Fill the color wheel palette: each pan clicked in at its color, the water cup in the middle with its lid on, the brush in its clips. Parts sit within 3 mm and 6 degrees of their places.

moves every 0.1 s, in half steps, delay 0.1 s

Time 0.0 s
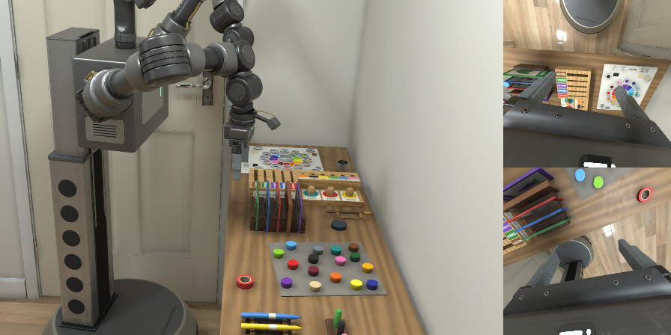C523 R504654610500600500484500401110e460574569 L498642702500600500515500599110e478537756

hold
R500496500 L500496500
R500486500e500486500 L500486500e500486500
R500472500e500472500 L500472500e500472500
R499460502e500460500 L500460500e500460500
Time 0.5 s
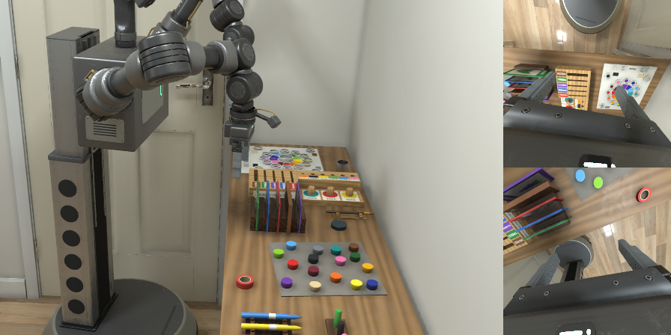C523 R504652610500600500484500401110e460573569 L498639702500600500515500599110e477536756

R497452501e499456502 L499452502e496456502
R500446500e497452501 L499446502e495454504
R500452500e499454502 L498452499e499456502
R500458500e500458500 L500458500e501458498
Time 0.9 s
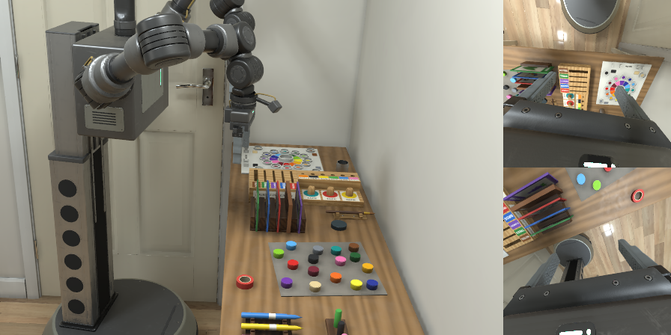C523 R504642610500600500484500401110e459564569 L498629702500600500515500599110e477527756

R500458500e500458500 L500460500e501458498
R500458500e500458500 L500458500e500458500
R500456500e500458500 L500458500e500458500
R499456502e500458500 L499458502e500458500
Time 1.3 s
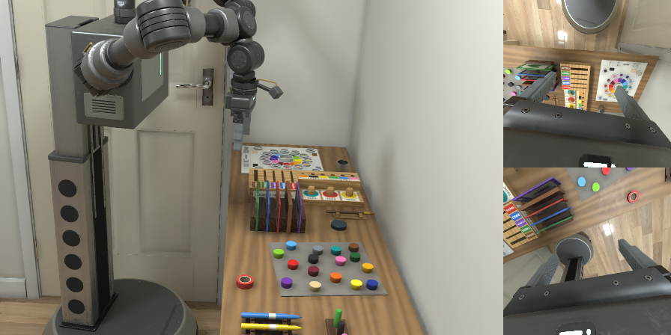C523 R504633610500600500484500401110e459555569 L498620702500600500515500599110e477518756

R499458502e500458500 L499460502e500458500
R500460500e500458500 L500458500e500458500
R500462500e500460500 L500460500e501458498
R500460500e500460500 L500460500e501458498
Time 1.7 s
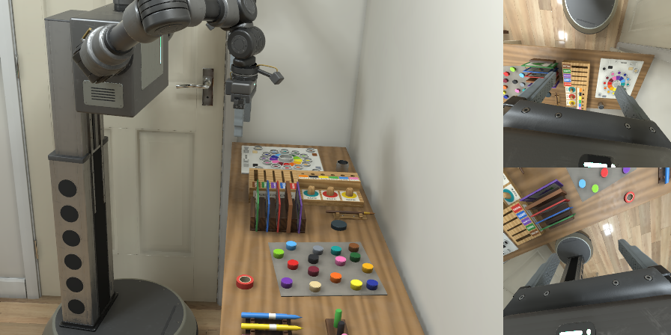C523 R504624610500600500484500401110e459546569 L498611702500600500515500599110e477509756

R500462500e501460498 L500462500e503460499
R500470500e504464498 L500470500e507462497
R500482500e504478498 L500482500e507476497
R500494500e501492498
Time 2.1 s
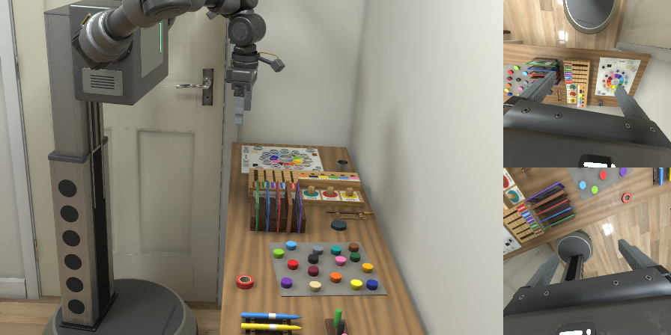C523 R504617610500600500484500401110e460538569 L498604702500600500515500599110e477501756

L500500500
hold
hold
R488494497 L505508503500492500500e518510504
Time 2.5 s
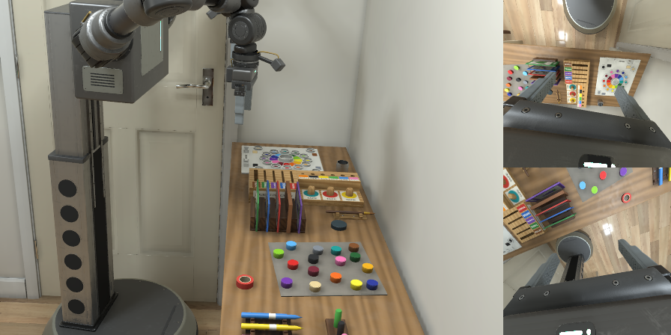C523 R504617610500600500484500401110e460537569 L498605702500600500515500599110e478500756

R474490493e475484491 L516522505500482500500e537524509
R455484486e452470487 L526536507500470500500e545530504
R435478479e433464479 L530542509500464500500
R419472475e422474470 L531544510500462500500
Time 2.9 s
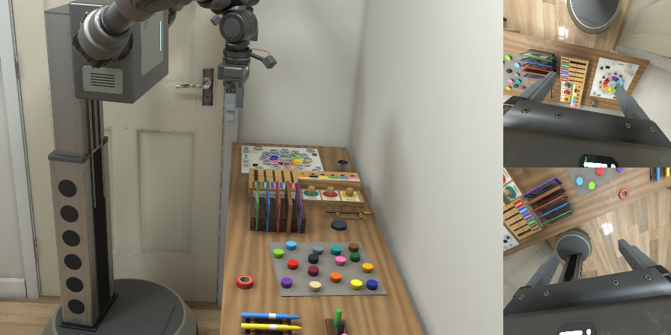C523 R497615608500600500484500401110e455534567 L502610703500600500500500600110e484504756

R414472475e421490465 L531546510501462498500
R428476476 L531546510501460498500e542538500
R446482481 L532546508500460500500e553548509
R467488489 L536548511500462500500e550548510
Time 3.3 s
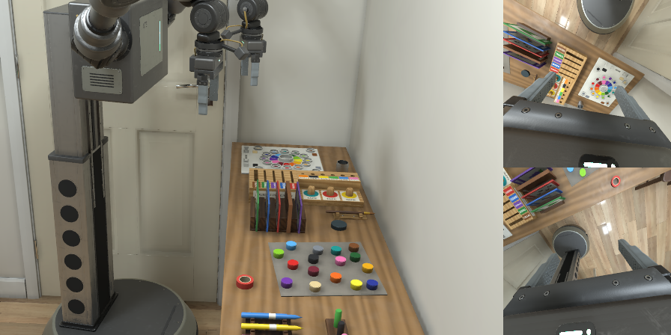C523 R481609603501600500484500401110e439531561 L508619705500600501472499596110e492511755

R482492496 L536548513498462499500e541544506
R489494498 L535548512498462499500e543550510
R492496497 L531546510500462500500e544554513
L530546509501462498500
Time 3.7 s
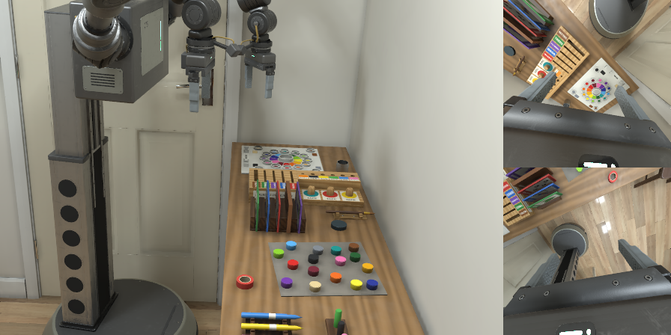C523 R477608602500600500484500401110e434531558 L515630707499600500446500584110e502521757

L531546510501462498500
L532546508500462500500e535554512
L533548511500460500500e537562516
L533548511500460500500
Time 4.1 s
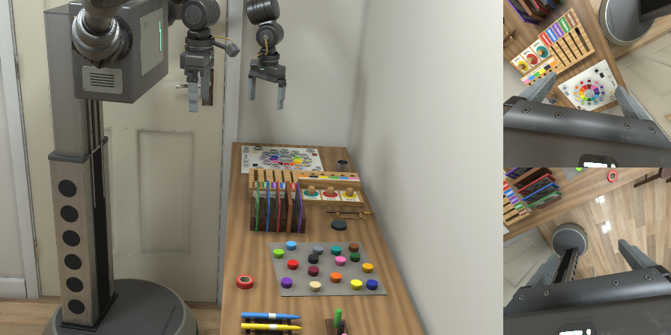C523 R476608602500600500484500401110e433531558 L523641709499600500423499563110e512536760

L533546511500462500500
L532546508499462497500
L531546507499462497500
L532546508500462500500e521556511
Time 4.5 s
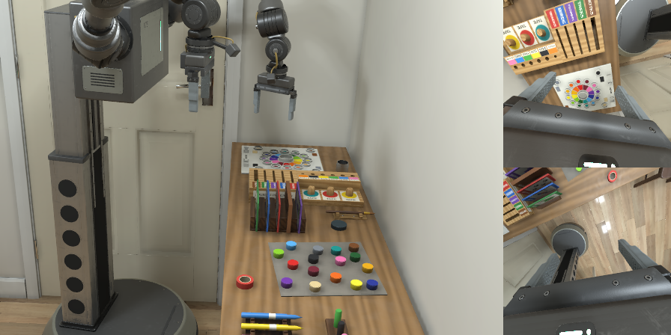C523 R477608602500600500484500401110e433531558 L529650711500600500409500542110e515543760

L533546511500462500500e522562514
L533546511500462500500
L529544511500464500500
L522534507501472498500
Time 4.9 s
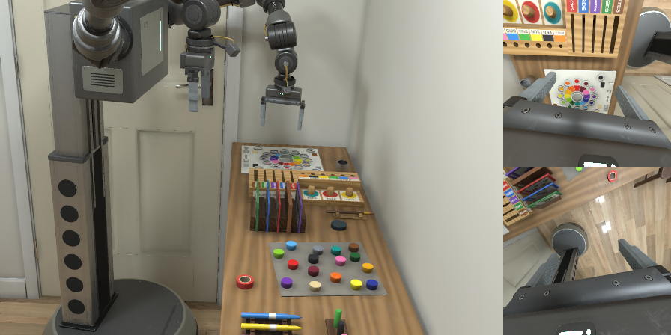C523 R477608602500600500484500401110e433531558 L536659713499600500401499516110e520554762

L514520504501482498500
L508512503500490500500
L506506501
L502502501498498499500
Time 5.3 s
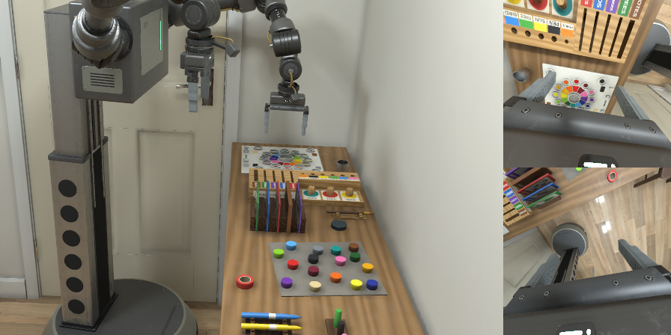C523 R476608602500600500484500401110e433531558 L539664714499600500400499503110e521560762

L500500500
hold
hold
hold
B500500495
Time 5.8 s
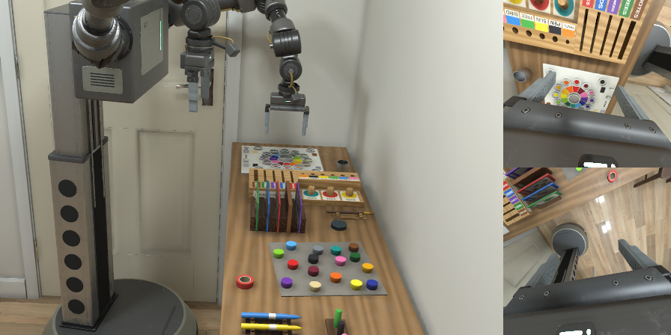C523 R477608602500600500484500401110e433531558 L539664713500600500400500503110e521560762

B500500487
B500500477
R497500498 B500500467
B500500458
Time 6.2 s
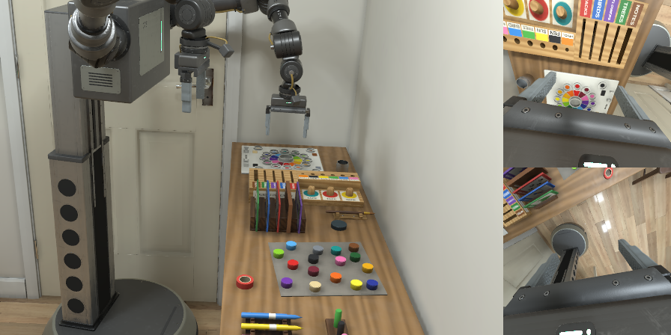C523 R472608599500600500480500402110e428531557 L540664707500600500400500507110e523560758

L498498496 B500500451
B500500443
B500500437
R497500501 L500500500 B500500432
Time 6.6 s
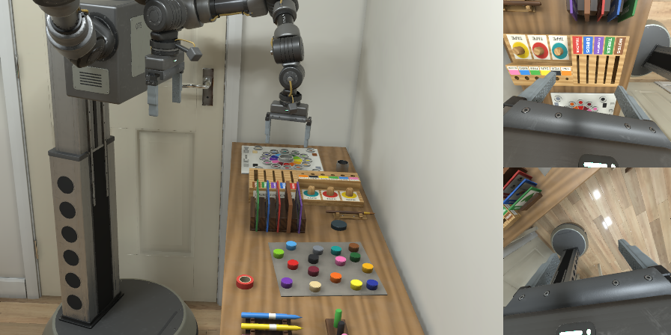C523 R455608589500600500465500406110e407531555 L538664685500600500403500523110e530560740

B500500427
L498500499 B500500422
R498498499 B500500419
B500500418
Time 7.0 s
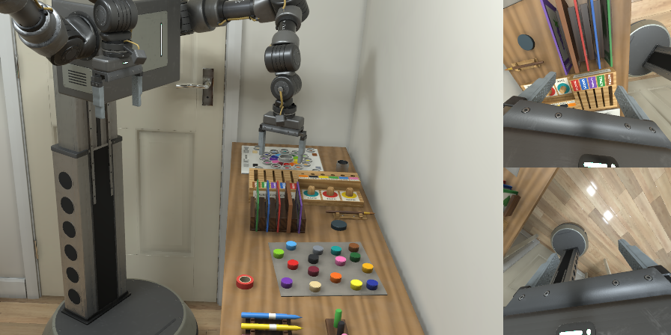C523 R428608580500600500445500416110e375531557 L531664655500600500410500544110e535560711

B500500417
R499500502 B500500418
B500500419
B500500423
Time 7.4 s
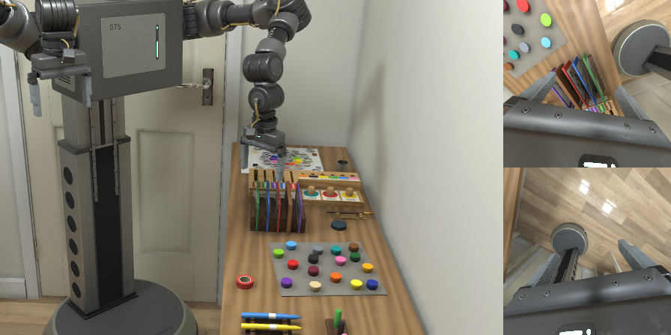C523 R397608577500600500426500432110e340531568 L516664625500600500423500564110e533560678

B500500426
B500500433
B500500439
B500500445
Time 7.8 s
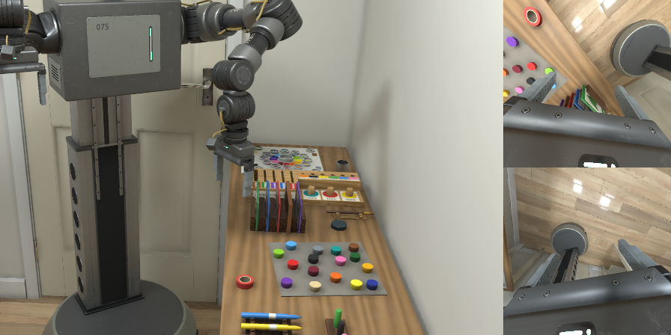C523 R370608580500600500414500450110e312531584 L496664602500600500439500579110e524560650

B500500452
B500500461
R503500499 L502500501 B500500471
L503500502 B500500479
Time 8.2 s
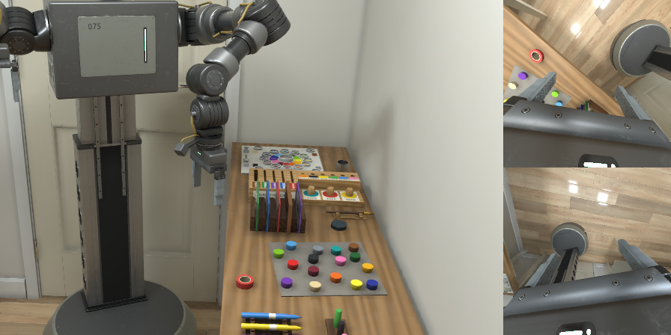C523 R353608586500600500407500463110e294531601 L481664589500600500451500587110e514560630

B500500488
R504498500 L503500502 B502500496
B509500500
B519500501
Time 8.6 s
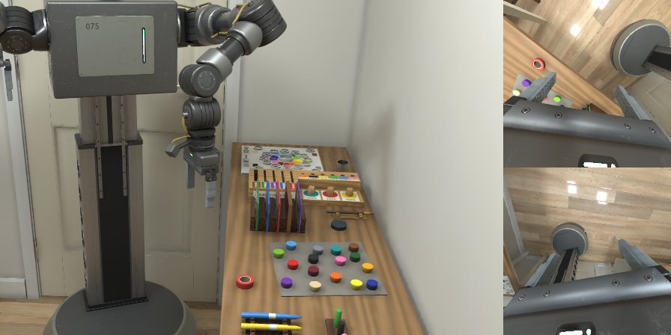C523 R351608587500600500406500465110e292531603 L479664588500600500453500588110e512560627

B530500501
B541500501
B550500500
B556500500
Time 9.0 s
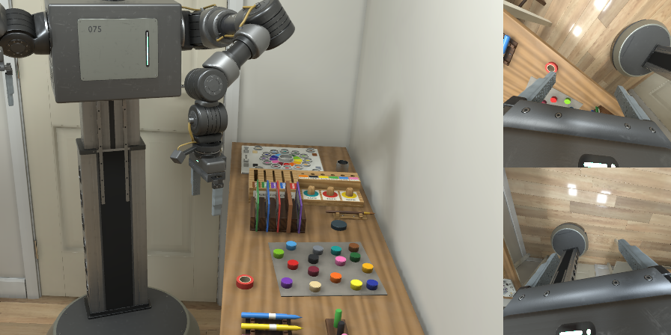C523 R357608574500600500407500465110e296531591 L484664575500600500453500588110e517560616

B561500500
B566500501
B568500501
B569500500
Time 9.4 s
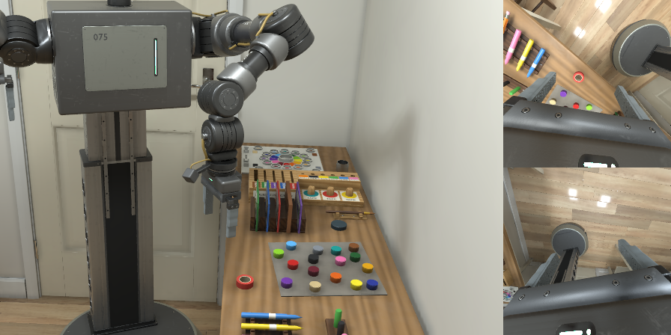C523 R366608548500600500407500464110e306531567 L494664550500600500453500588110e526560592

B566500500
B563500500
B557500501
B549500500
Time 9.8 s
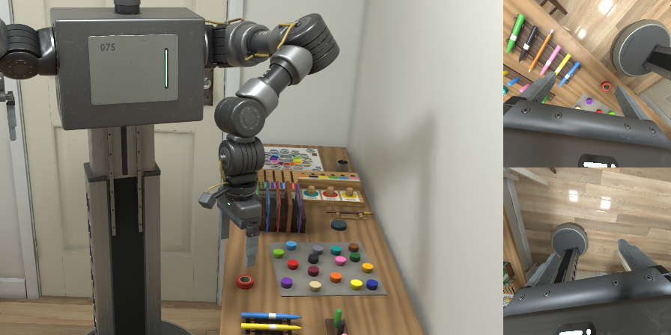C523 R377608521500600500407500464110e316531540 L504664522500600500453500588110e536560566

B541500500
B532500500
B522500500
B511500500
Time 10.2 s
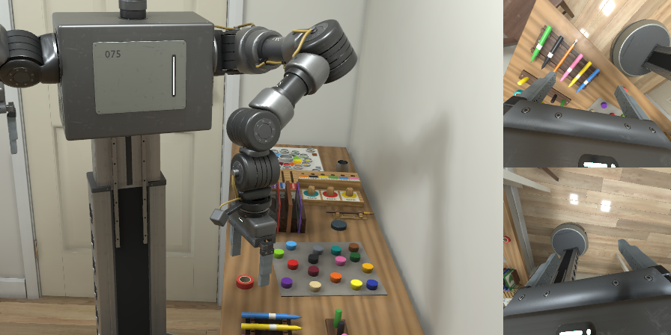C523 R383608506500600500407500464110e323531523 L510664507500600500453500588110e543560549

B503500505
B499500516
B499500530
R504500500 L504500500 B500500543
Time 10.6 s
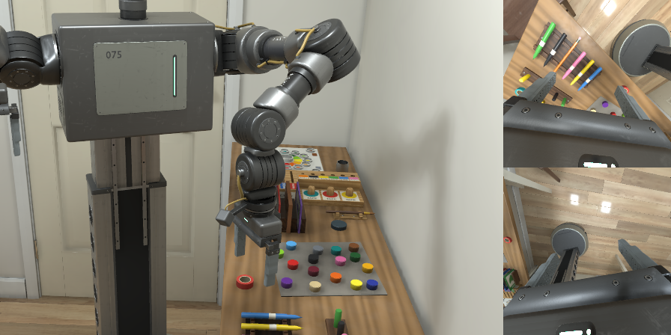C523 R386608504500600500408500462110e325531519 L513664509500600500450500587110e545560548

L508504498 B500500555
R508500495 B500500564
R504498500 L503500502 B500500571
B500500573
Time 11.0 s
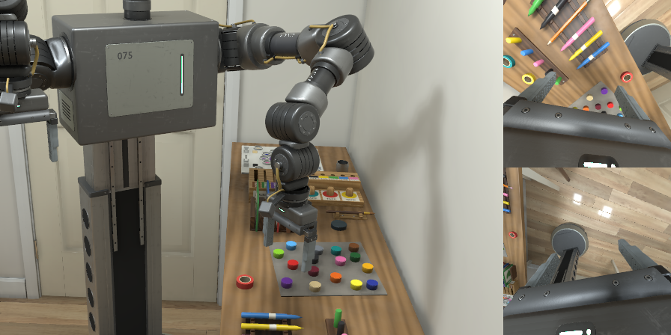C523 R407608497500600500416500446110e343531503 L532664524500600500436500577110e555560567

B500500575
L499500502 B500500573
B500500568
B500500561
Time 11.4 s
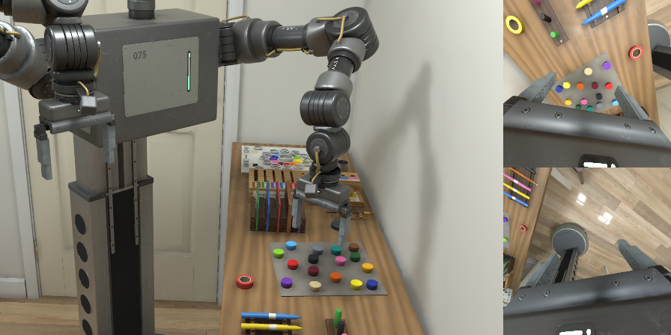C523 R435608495500600500429500429110e371531487 L551664549500600500421500561110e564560595

B500500550
L497498501 B500500538
R496500500 L497498498 B500500524
B500500511
